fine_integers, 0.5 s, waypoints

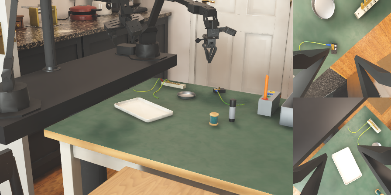R 303 -99 251, -23 34 -91, 53 83 17, 66. L 522 237 144, 5 -1 -100, -48 88 -3, 55. Camera 1154 -1322 540, -50 81 -33, 85 52 -1
30282,-9938,25138,-7342,-27005,-3869,6600,52199,23727,14375,-7737,30011,-303,5500

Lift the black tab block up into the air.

31209,-11502,24186,-10109,-24681,-5355,6600,57785,23847,6819,-9932,29227,-252,5200
